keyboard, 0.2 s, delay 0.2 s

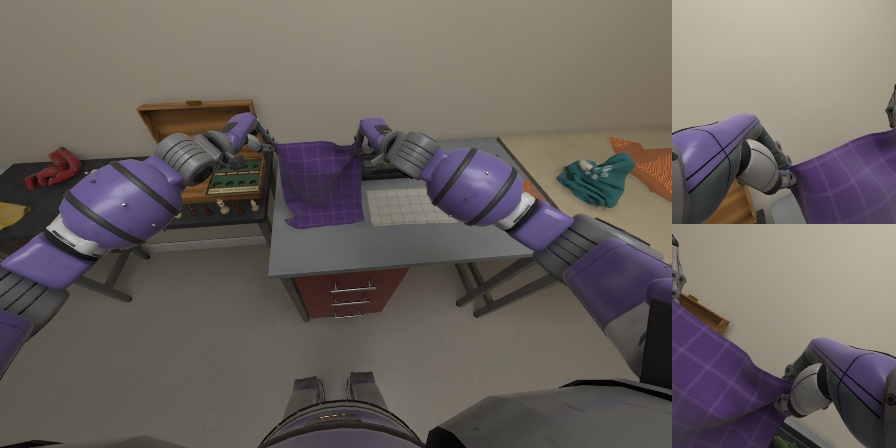R 61 377 514, -25 85 47, -21 -52 83, 0, tips 14 40 125, 25 48 125, 7 49 126, -10 43 56. L -166 349 495, 39 78 49, -6 55 -84, 0, tips 17 -39 125, 22 -49 125, 5 -43 123, -11 -43 56. Base. Head -5 55. Camera 1425, 0 82 58, 100 0 0

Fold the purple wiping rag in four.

R> a1 f14 w13 L> a1 f15 w13
